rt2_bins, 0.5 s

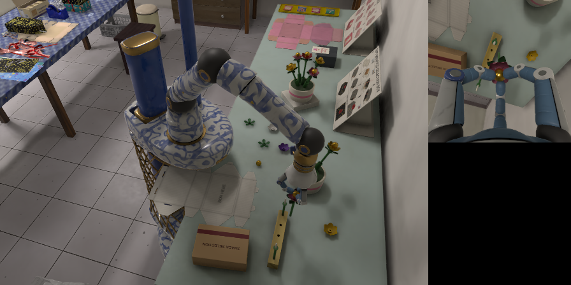R 569 46 216, -4 3 -100, 91 40 -3, 16, tips 0 -16 132, 16 6 133, -11 9 133. Base. Camera 887 -537 1085, -55 45 -70, 67 74 -5

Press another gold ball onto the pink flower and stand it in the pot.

0 148 215 148 158 168 154 253 128 128 128 127 129 128 127 127 128 128 128 128
